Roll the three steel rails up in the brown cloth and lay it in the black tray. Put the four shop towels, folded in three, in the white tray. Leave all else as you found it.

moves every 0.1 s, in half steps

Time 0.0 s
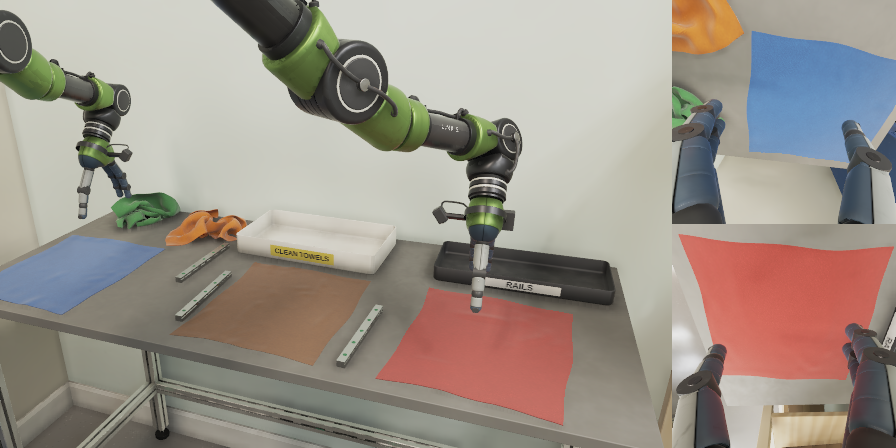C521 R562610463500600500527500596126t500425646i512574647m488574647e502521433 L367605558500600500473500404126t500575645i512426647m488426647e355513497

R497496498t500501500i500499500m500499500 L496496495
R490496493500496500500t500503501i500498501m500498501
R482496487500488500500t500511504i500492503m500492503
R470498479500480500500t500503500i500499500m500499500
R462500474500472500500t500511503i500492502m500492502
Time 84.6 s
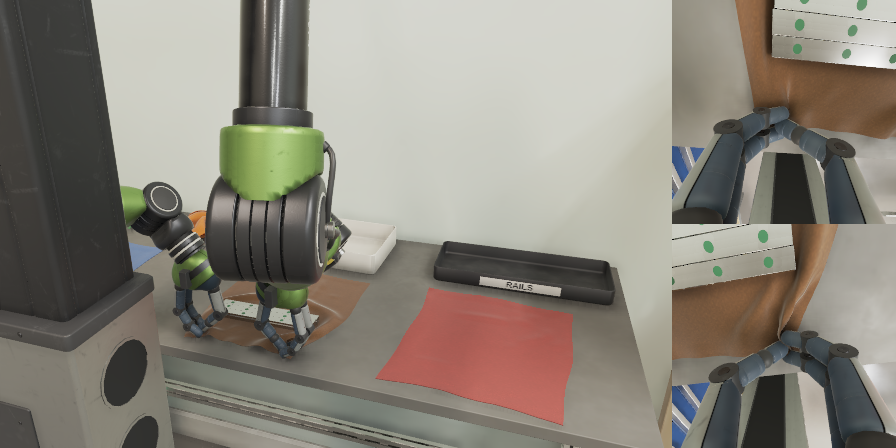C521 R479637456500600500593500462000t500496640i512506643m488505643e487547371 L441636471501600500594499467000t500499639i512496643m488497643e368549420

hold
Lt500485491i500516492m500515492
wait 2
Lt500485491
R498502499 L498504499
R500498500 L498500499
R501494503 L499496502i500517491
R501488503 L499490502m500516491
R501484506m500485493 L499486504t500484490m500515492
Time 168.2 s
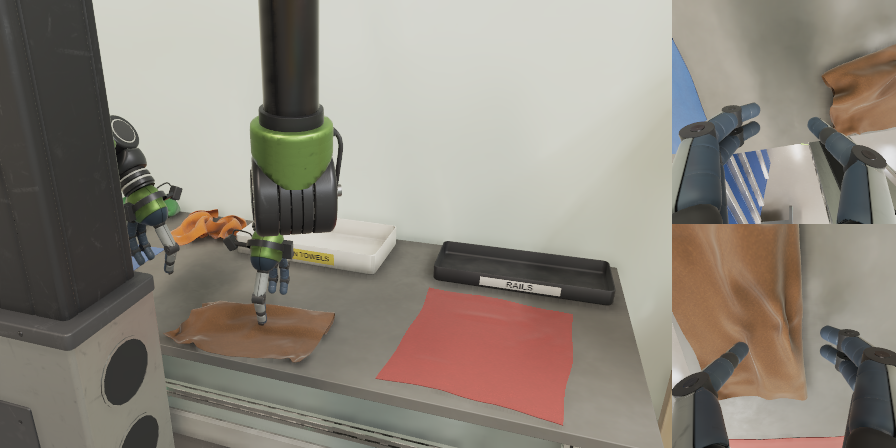C521 R471629482498599511521490597079t500451646i512547646m488548646e489552411 L417613493502599511579505439053t500536645i512466646m488466647e380549415

R519496494508500503500m500499500 L536504491510528500500
R519496494508500503500 L534504490508530498500t500503500i500497500m500497500
R516496494508498503500i500500501 L534504490508530498500
R516496494508498503500i500499501m500499500 L531506490508530498500t500502500i500497500m500497500
R516498494t500501499 L531506490507532500500m500498500
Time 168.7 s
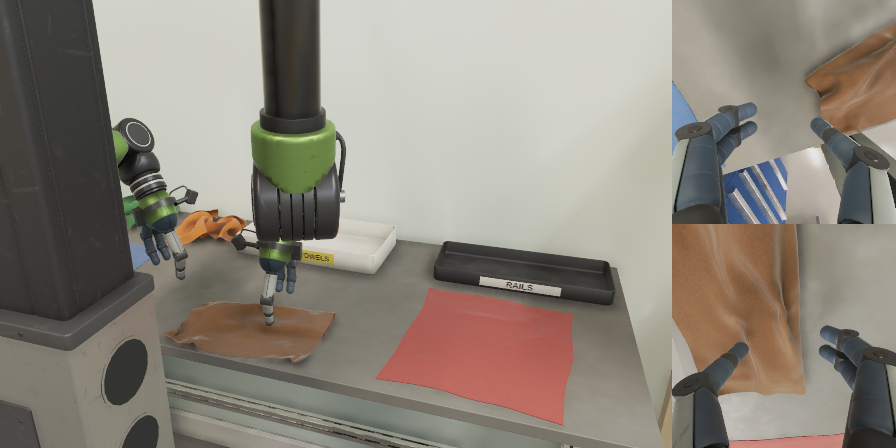C521 R475628482495599515520486597078t500451646i512547647m488547646e490552407 L423614492504599516566509425060t500539645i512462646m488462647e378549416

R516498494503500502500t500499500i500499500 L530506492507534500500t500502500m500498500
R516500491t500504500i500497500m500497500 L531506490507536500500
R516500491501500503500t500501500i500500499m500499500 L530508492506536499500i500498500
R517498493501500503500 L530508492506536499500t500501500m500499500
R516498494502500504500i500501500 L530510492504538501500t500501500m500498500
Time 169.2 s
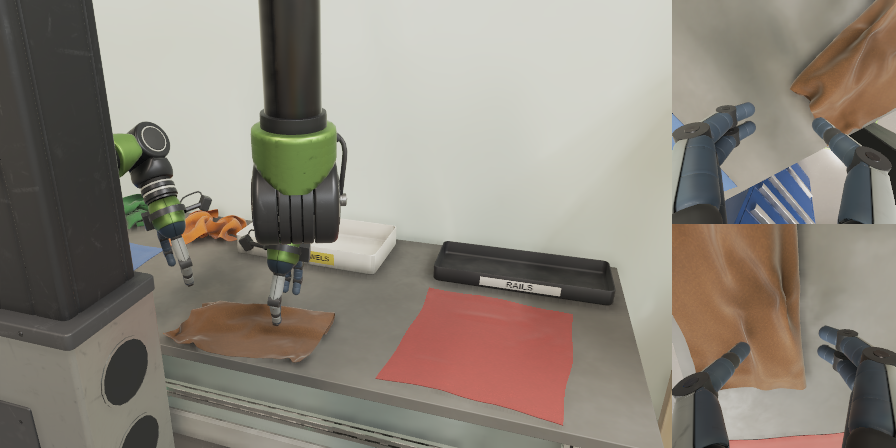C521 R478628481494598516520485597075t500453645i512546646m488545646e490552405 L429616491509598519546513412063t500541645i512460646m488461647e377550419

R516498494 L530510492504538501500t500501500
R515498493t500501500i500499500 L530510492504538501500t500502500i500499500
R513498495501500503500i500499500 L528510491503536499500m500499500
R513498495 L528512491506536499500t500502500i500498500m500498500
R513500495501500503500 L527512492506536499500
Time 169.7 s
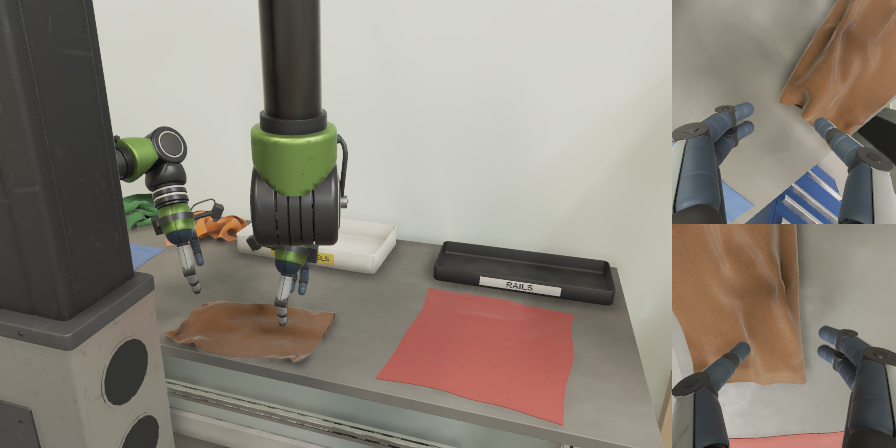C521 R481628480492598517521485597075t500453645i512546646m488545646e491552403 L435618490513597519523516404067t500543645i512459646m488459647e377551424

R512500494i500499500 L526514491506538499500
R512500494503498502500 L525514493504538501500t500501500
R511498495t500501500m500499500 L522514493504538501500t500501500i500498500m500499500
R509498494502498504500 L520514492504538501500
R508498496i500499500 L519514494504538501500t500502500m500498500
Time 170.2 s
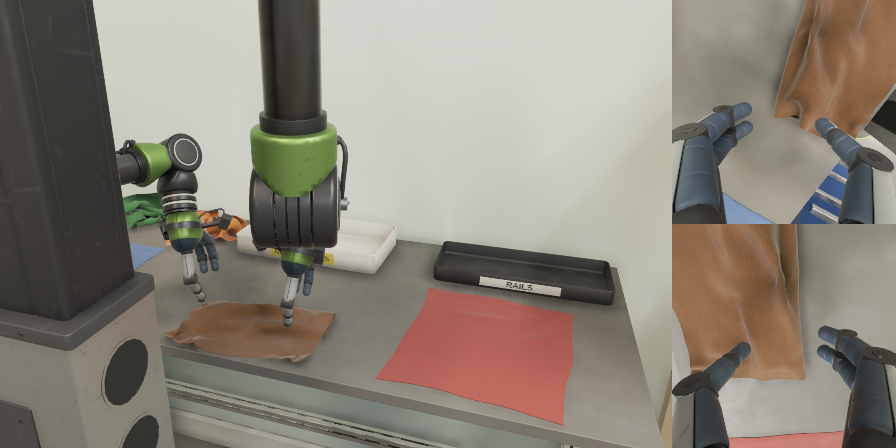C521 R483628479490598518520484597073t500454645i512545646m488545646e491552402 L440621489517597518499519402069t500544645i512457646m488457647e378551427

R506500495501500503500t500501500 L516516494504536501500
R505500496501500503500m500499500 L513516495503534499500t500501500m500499500
Rt500501500i500499500 L511518495500526500500
R504500498499500502500 L511518495494516501500t500499500m500501500
R502502497497500501500t500505500i500496500m500497500 L509520497492506502500
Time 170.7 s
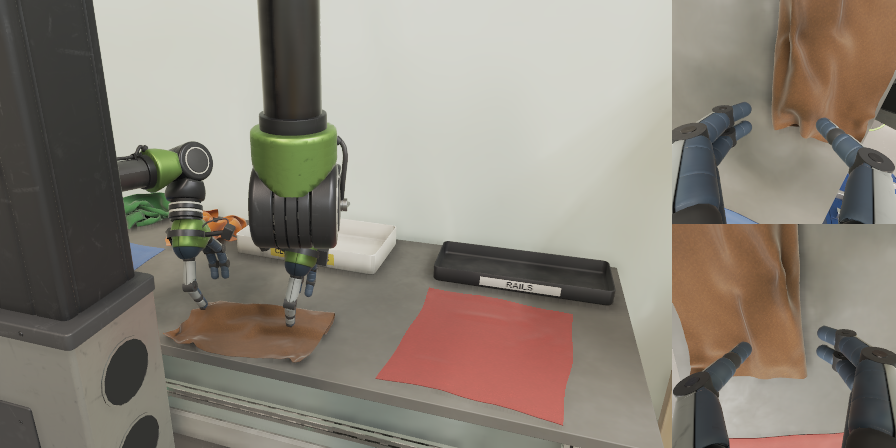C521 R484628479488598518520485597072t500455645i512544646m488544646e491552402 L442624488520597515481519404071t500545645i512457646m488457647e380552431

R503504499t500501500i500499500m500499500 L509522497491502503500i500501500
R501508498496500502500i500499500m500499500 L507524497491500503500
R501508498496500502500t500499500 L507524497491500503500t500499500
R499510497496500502500 L507522497489500502500m500501500
R499508497 L504522498489500502500
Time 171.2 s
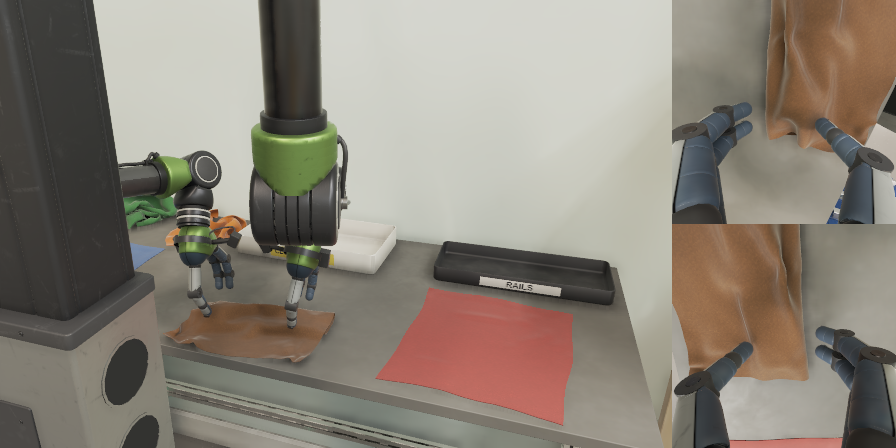C521 R484630479487598516520487597069t500456645i512542646m488543646e491552404 L444629488519598509480513403069t500544645i512457646m488457647e384552435

R499510497497500501500 L504518498492500502500
R500508500496500499500t500501500i500499500m500499500 L501516498493500503500t500499500
R500508500494500501500 L502514497i500501500m500501500
R500508500 L502514497
R498510499496500502500 L504512498497500501500
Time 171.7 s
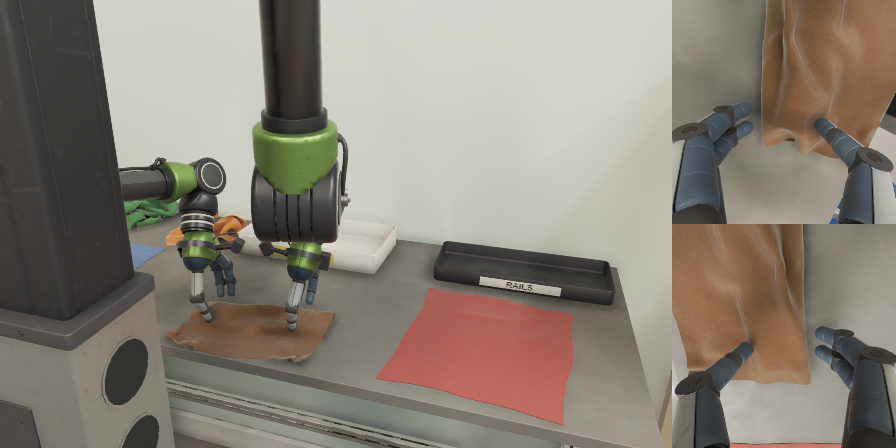C521 R484632479487598512520490597068t500457645i512542646m488542646e491552406 L445632487517598504480508402068t500543645i512458646m488458647e386552438

R498510499496500502500t500501500i500499500m500499500 L501512498t500499500i500501500
R498510499 L501510498497500501500
R498510499494500501500 L501510498
R497510501 L501508498
R497510501 L501506498497500501500
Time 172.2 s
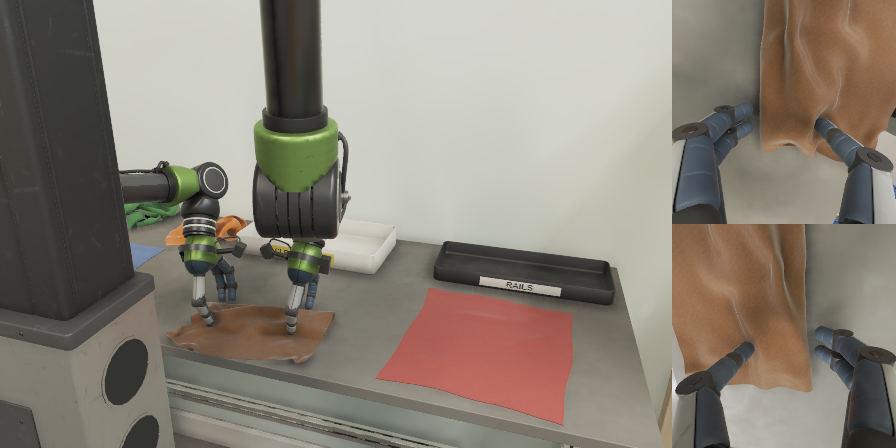C521 R484634479486599510521493598066t500458645i512541646m488541646e491552408 L445634487517599503480506402068t500543645i512458646m488458647e387552439

R498508499497500501500 L500504500
hold
hold
hold
Lt500499500
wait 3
Lt500498500
hold
Lt500498501
R498500499
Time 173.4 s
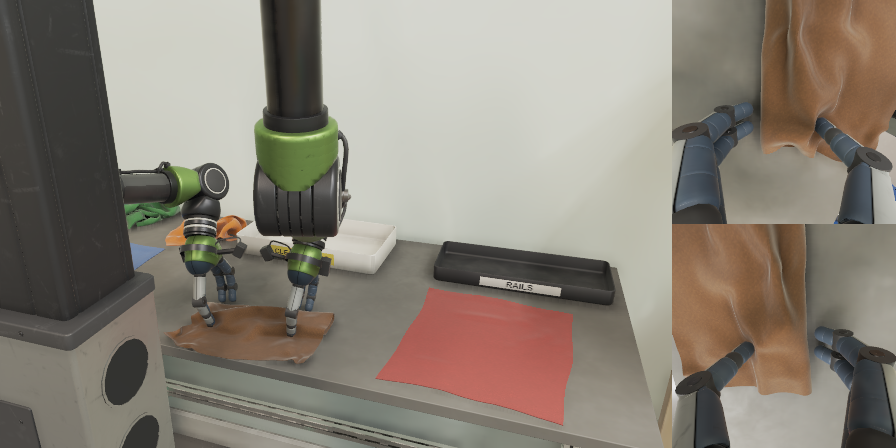C521 R484635479486599509521495598066t500458645i512541646m488541646e491552410 L445635487517599501480505402067t500542646i512458646m488458647e388552440

R498504499 L499504497
R498508499 L501506498t500499500
R497510501
R497512501 L500506500
R497510501 L500506500
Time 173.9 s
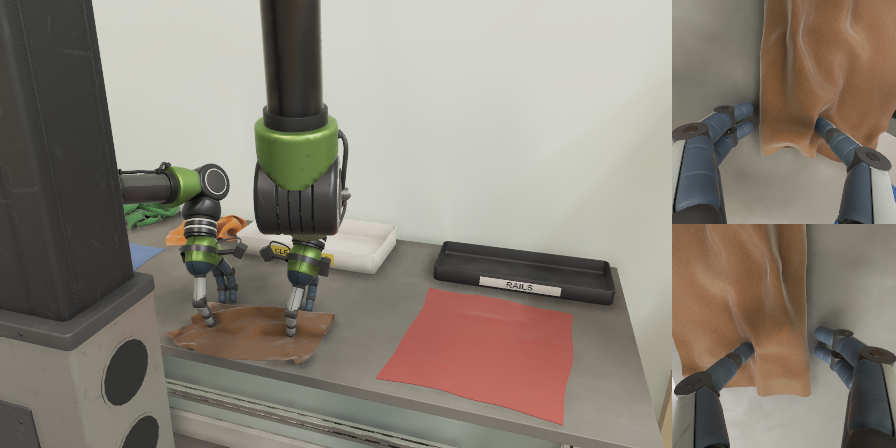C521 R484635479485599508520495598067t500458645i512541646m488541646e491552411 L445635487517599501480504402066t500542646i512458646m488458647e388552440

R498508499t500500501 L500506500t500501500
L500508500
Rt500502501i500499500m500499500 Lt500499500i500501500m500501500
Rt500506500i500495500m500495500 Lt500493500i500505500m500505500
Rt500513499i500491500m500491500 Lt500486498i500510499m500510499
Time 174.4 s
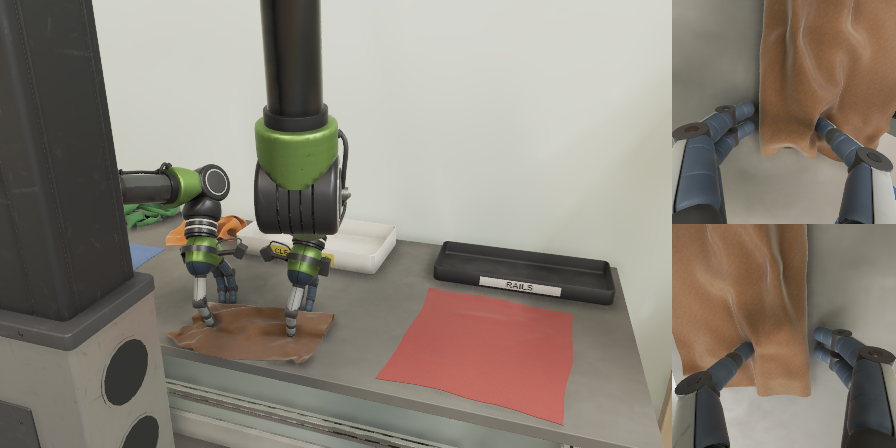C521 R484635479485599507520496598063t500458645i512539646m488539646e491552411 L445635487517599500480504402063t500541645i512461646m488461647e388552441

Rt500501500i500499500m500499500 Lt500480496i500514498m500514498
Rt500501501i500501500m500501500 L500506500t500500501i500499500m500499500
L500506500t500508502i500495501
Lt500510502i500493501m500494501
Lt500509502i500497501m500498501
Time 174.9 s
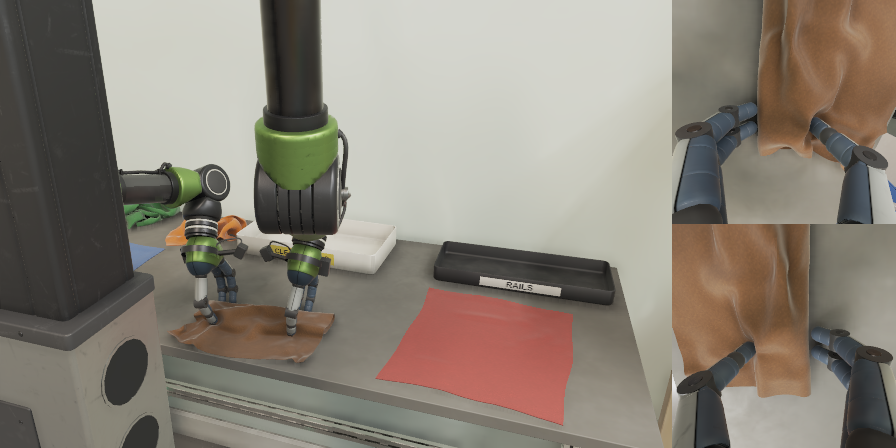C521 R484635479485599507520496598060t500460645i512538646m488538646e491552411 L445635488517599501480504402056t500535645i512462646m488462647e388552441

Lt500509501m500499500
R498508496 Lt500509502
Ri500499500m500499500 Lt500507502i500502500m500502500
Rt500506500i500496500m500496500
Rt500512498i500491499m500491499 L497510493t500501500i500501500m500501500
Rt500521495i500484497m500484497 Lt500493499i500505499m500505499
Rt500530492i500478495m500478495 L497510493t500486497i500510498m500510498
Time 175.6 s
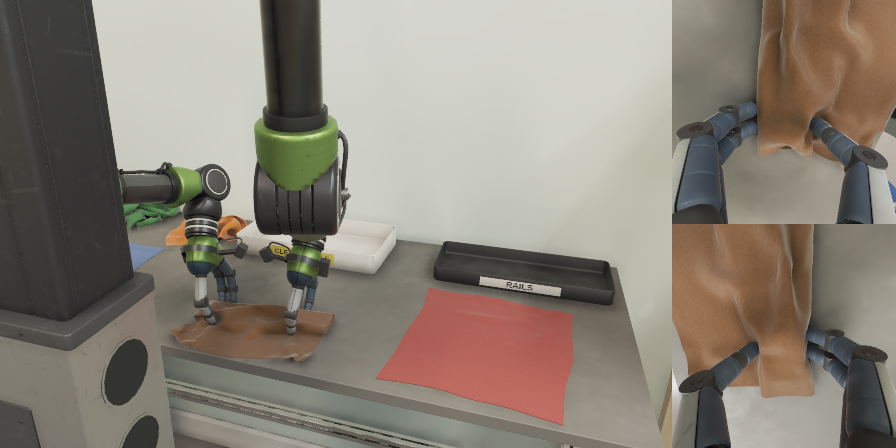C521 R483636479485599507520496598046t500468644i512531646m488530646e491552411 L445635487517599500480504402055t500536645i512464647m488464647e388552441

Rt500523494i500483496m500483496 L498508496t500478495i500517497m500516497
R500506500t500516497i500488498m500488498 L498506499t500478494i500516497m500516497
Rt500511499i500492499m500492499 L498506499t500486497i500511498m500512498
R500508500t500508500i500495500m500494500 L498508499t500490499i500507499m500509499
Rt500505501i500497500m500496500 Lt500494500i500505500m500506500
Rm500496500 Li500504500
R498510499t500503501i500498500m500498500 Lt500497500i500503500m500504500
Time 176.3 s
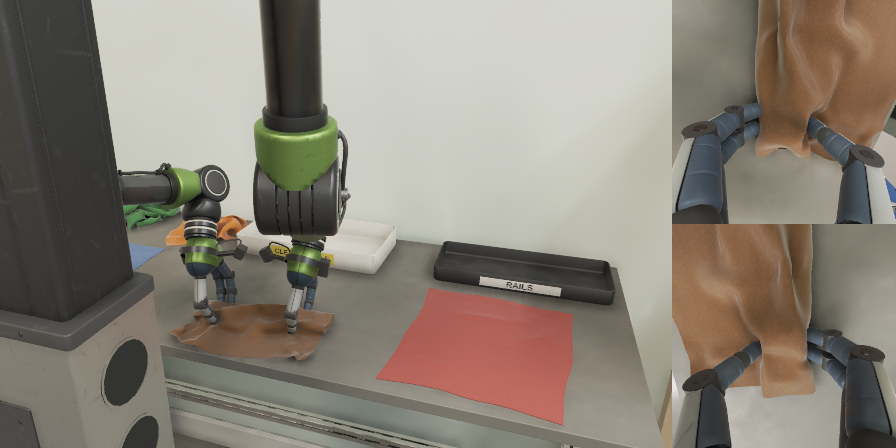C521 R483635479485599508520496598045t500468645i512531646m488531647e491552410 L445635487517599501480504402046t500531644i512468646m488467646e388552440

Rt500500501i500501500m500500501 Lt500499501i500502500m500502500
R498508499m500499500 Lt500495499i500505499m500506499
Rt500500501m500499500 Lt500490498i500509498m500509498
Lt500489498m500510498
Ri500499500m500498500 Lt500485497i500512498m500513498
Rt500509498i500493499m500492498 L498508499t500476493i500519496m500520496
Rt500518495i500486497m500485496 Lt500475492i500520495m500521495
R498510499t500522493i500483496m500481495 Lm500520495
R498508499t500528491i500479494m500477494 Lt500471490i500523494m500524494
Rt500531489i500476493m500474492 Lt500470489i500524493m500525493
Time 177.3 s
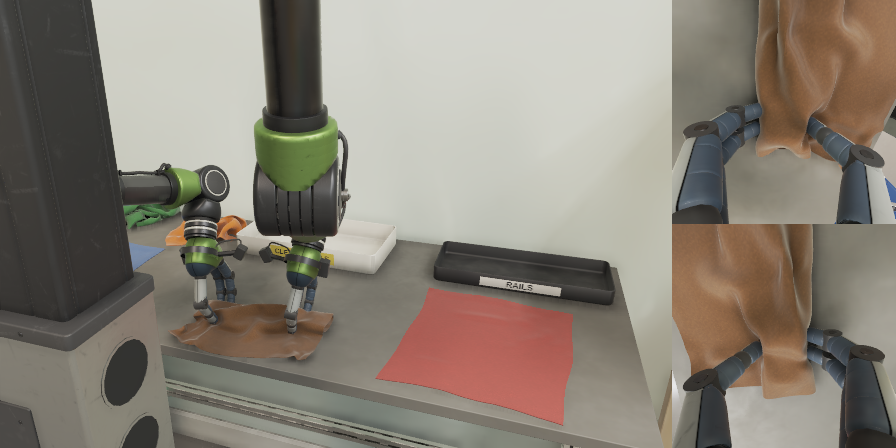C521 R483635479486599508520495598044t500469644i512530646m488531646e491552410 L445636487517599501480504402044t500530644i512470646m488468646e388552440

L499508497
R498508499
L498508496t500470489m500526493
hold
R498510499
hold
R498508499
hold
L498510499
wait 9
R498506499 L498508499503500499500
R498504499503500499500 L498506499
R498502499 L498504499
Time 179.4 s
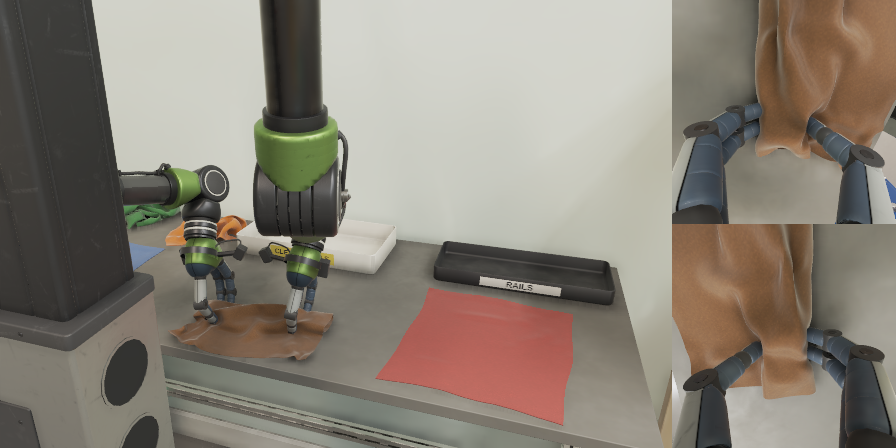C521 R483635479485599508520495598044t500469644i512530646m488531646e491552410 L445636487517599501480505402044t500530644i512470646m488468646e388552440

R498500499 L498500499504500501500
R500498500504500498500 L498498499
R500494500506500499500 L498496499506500499500
R500492500 L498494499
R498490499i500476493 L499490497506500499500
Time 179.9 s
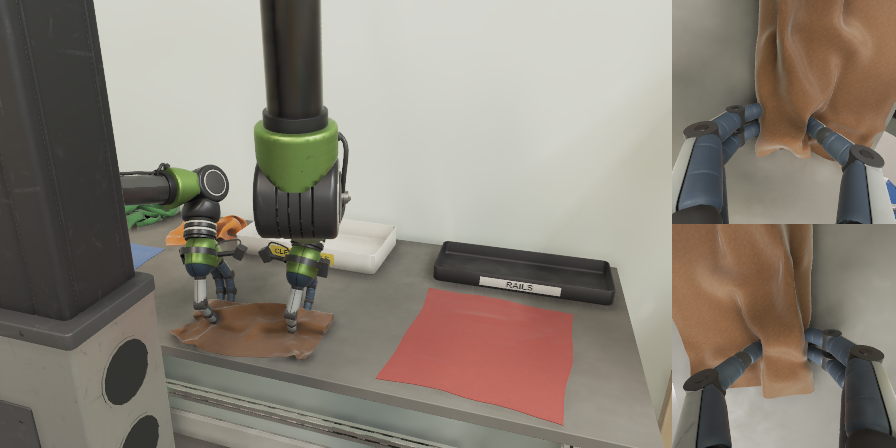C521 R483635479486598510520493598044t500469644i512529646m488531646e491552408 L445635487517599503480507402044t500530644i512470646m488468646e387552439

R499488497503500499500 L499490497
R499488497504500498500 L499488497506500499500
R498488499 L499488497
R498490499504500498500 L498488499
R500490500 L500490500503500499500
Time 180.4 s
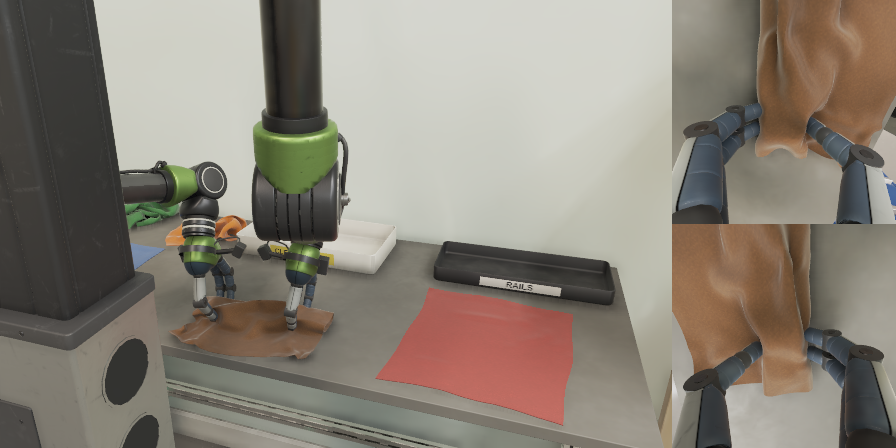C521 R483633479487598512520491598044t500469644i512529646m488531646e491552407 L445634487517598506480509402044t500530644i512470646m488468646e386552437

R500490500503500499500 L500492500
hold
hold
L499496497
hold
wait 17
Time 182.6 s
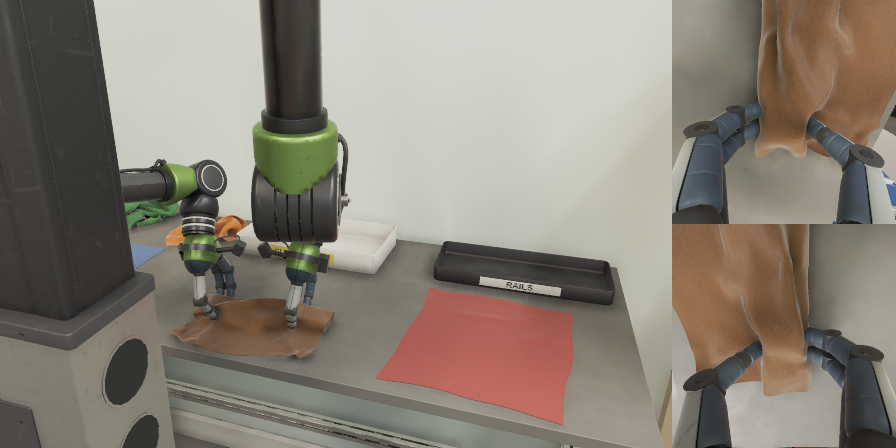C521 R483633479487598513520490597044t500469644i512529646m488531646e491552406 L445633487517598507480510403044t500529644i512470646m488468646e385552437

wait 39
R501490503506502499500 L501490503506500499500
R501484506508502498500 L501482506509500497500
R503476509514500497500 L503476509512500496500
R504472512517500497500 L504472512515500496500
R504466515518500495500 L504466515517500497500
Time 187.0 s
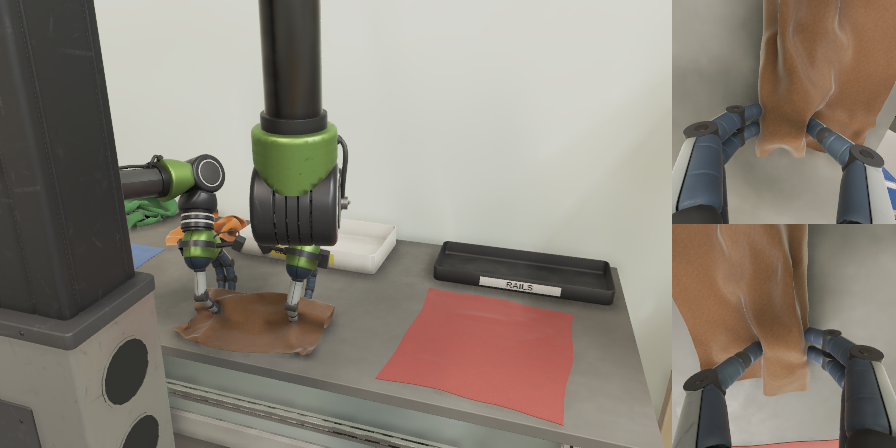C521 R484630481488597520520483596044t500469644i512529646m488531646e491552403 L446630489519597513480517403044t500530644i512470646m488468646e384552435

R505464518519500496500 L503464517519500496500
R505462518521500495500 L505462518521500495500
R506462519521502495500 L506464519522502496500
R506464516522502493500t500519493i500483495m500481494 L506464519522502496500t500483494i500516495m500517495
R506468519523504494500t500479510i500515506m500515506 L507468522523504494500t500524510i500484506m500484506
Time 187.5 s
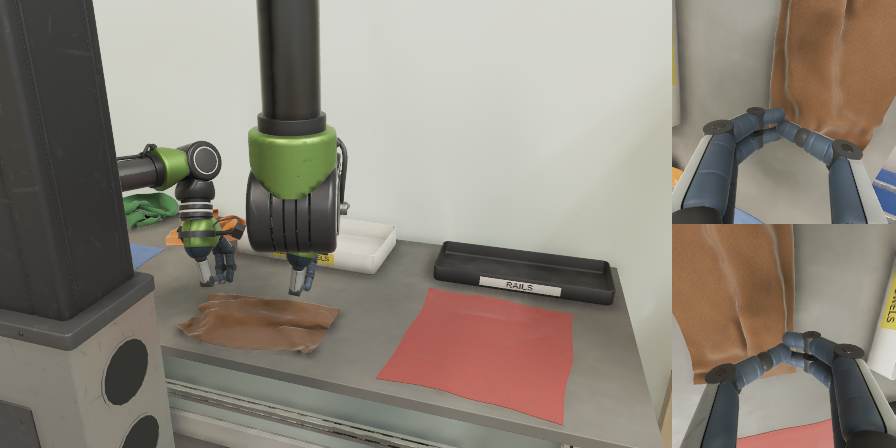C521 R485623485491594533520470593000t500498635i512507640m488507640e490552399 L447623493522594526480530407000t500501635i512493640m488493640e381552432

R505468518523504494500t500474511i500519507m500520507 L507468522523504494500t500524510i500481507
R504476515 L503476517t500523508
hold
Ri500503500
hold
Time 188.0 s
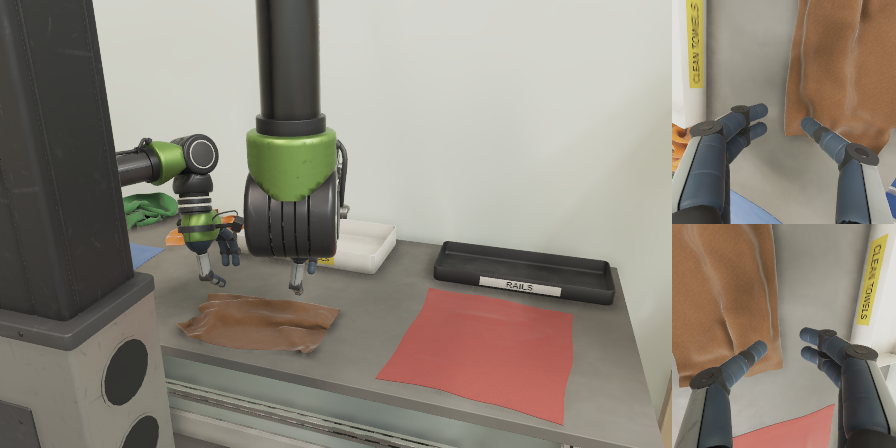C521 R486619488493591541521461590036t500473645i512526646m488526646e490552395 L448619496524591534479539410037t500528645i512474647m488474647e379552431

hold
Rt500497501i500504501m500503501
Rt500484504i500516504m500516504 L499500497
Rt500468503i500528503m500532503
Rt500461500i500539500m500536501
Ri500529497m500532496
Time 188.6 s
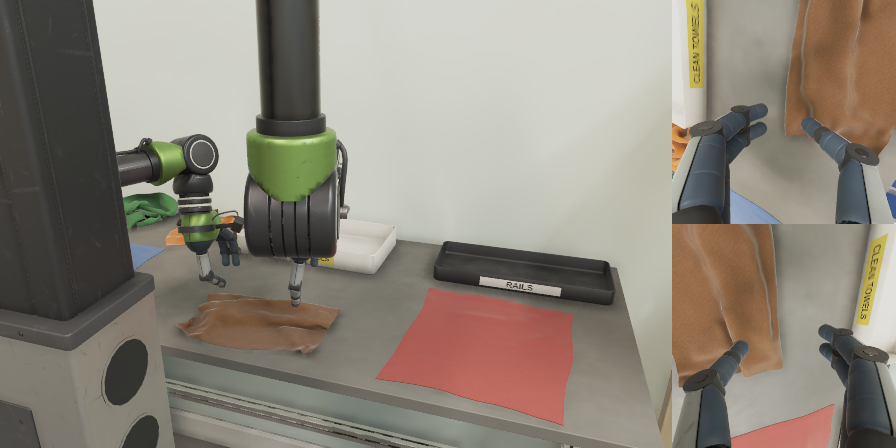C521 R486619488494591541521461590093t500443649i512553651m488555651e490552395 L448620496524591534479539410037t500528645i512474647m488474647e379552431

Rt500482496i500521496
hold
Rm500504499
Ri500500499m500500499
Rt500509500i500491500m500490500
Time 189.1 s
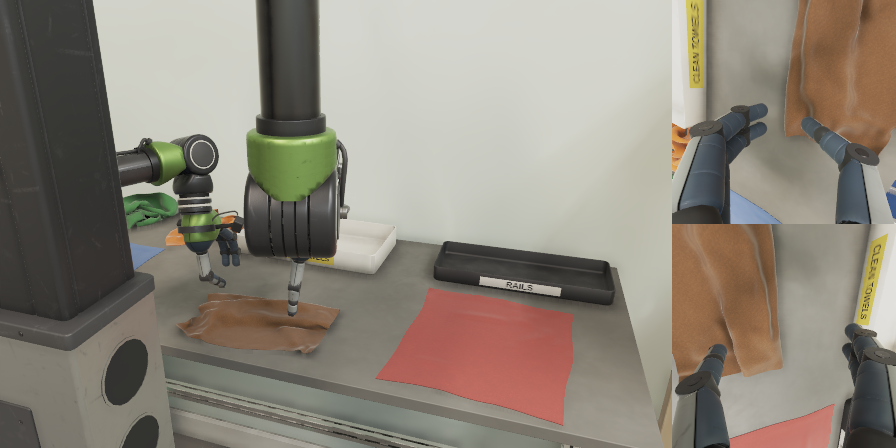C521 R486619488493591541521461590126t500426646i512572647m488572646e490552395 L448620496524591534479539410037t500528645i512474647m488474647e379552431

Rt500512500i500488500m500487500
Rt500511500i500488500m500488500
Rt500510500i500489500m500488500
Rt500511500i500489500m500488500
Rt500511500i500489500m500488500
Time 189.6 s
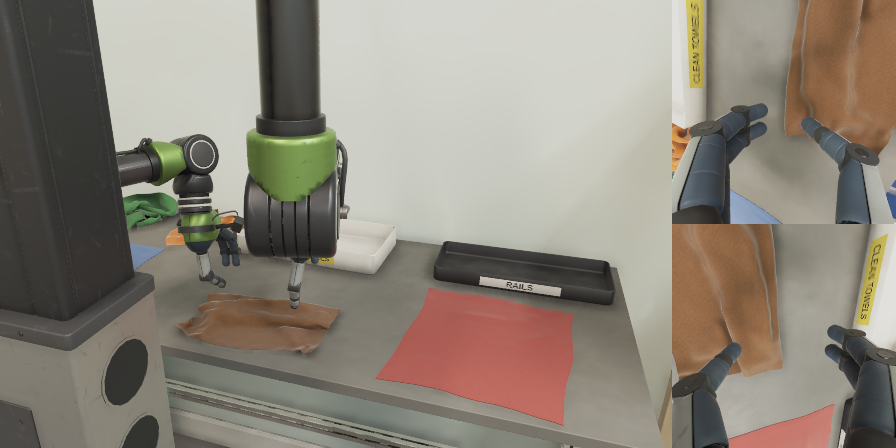C521 R486619488493591541521461590090t500445646i512553647m488552647e490552395 L448620496524591534479539410037t500528645i512474647m488474647e379552431

Rt500510500i500489500m500488497
Rt500510497i500489495m500488492
Rt500510493i500490492m500494496
Rt500506495m500497495
Rt500503497i500500501m500500499
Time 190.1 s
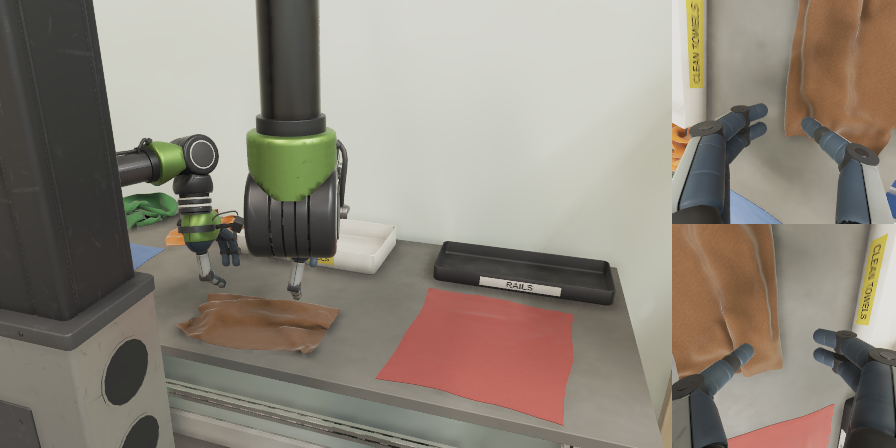C521 R486619488493591541521461590062t500459641i512538640m488539640e490552395 L448620496524591534479539410037t500528645i512474647m488474647e379552431

Rt500507499i500496500m500494497
Rt500502498i500499500m500499500
Rt500506499i500495498m500496500
Rt500510498i500492497m500493499
Rt500511498i500491497m500491498
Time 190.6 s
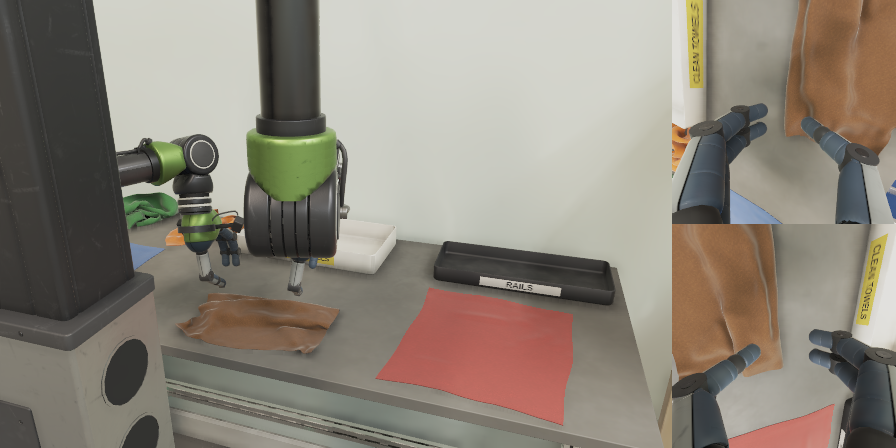C521 R486619488493591541521461590046t500469638i512532639m488532639e490552395 L448620496524591534479539410037t500528645i512474647m488474647e379552431

Rt500495499i500504499m500504500
hold
hold
Rt500501493i500498493m500498493
Rm500497493
